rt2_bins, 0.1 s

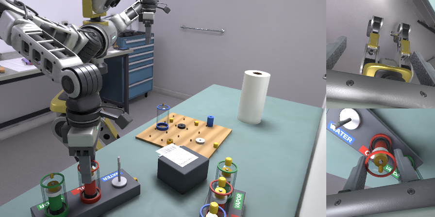R 163 -658 110, 0 0 -100, 9 -100 0, 46. L 255 115 287, 0 0 -100, 0 -100 0, 110. Base. Camera 311 -1145 476, 2 92 -39, 100 0 5

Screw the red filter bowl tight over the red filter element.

0 127 128 128 128 128 125 163 128 128 128 128 128 128 0 128 128 128
